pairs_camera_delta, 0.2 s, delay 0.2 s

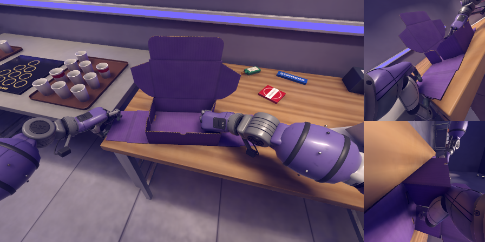R 103 -8 598, 2 -23 97, -100 0 2, 0, tips 17 37 122, 20 50 125, 5 47 125, -12 45 120. L -258 21 611, 32 32 89, -61 79 -6, 31, tips 15 -15 107, 16 -78 108, 6 -44 74, -10 -40 66. Base. Head 0 49. Camera 474, 0 -65 -76

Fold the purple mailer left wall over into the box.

R: position x=+3 y=+8 z=+11 rotation rx=+4.1 ry=-0.5 rz=+0.2 thumb thumb_x=+3 thumb_y=+27 thumb_z=-13 index index_x=-1 index_y=-18 index_z=-9 middle middle_x=+0 middle_y=-9 middle_z=-5 ring ring_x=+0 ring_y=-2 ring_z=-1 | L: position x=+13 y=-10 z=-13 rotation rx=-0.3 ry=+7.1 rz=+8.3 grip=-2 thumb thumb_x=+2 thumb_y=-2 thumb_z=-1 index index_x=-1 index_y=-1 index_z=+0 middle middle_x=+0 middle_y=+0 middle_z=+1 ring ring_x=+0 ring_y=+0 ring_z=-1 | base forward=+0 left=+0 turn_left=+0.0 | head pan=+0.1 tilt=+0.0
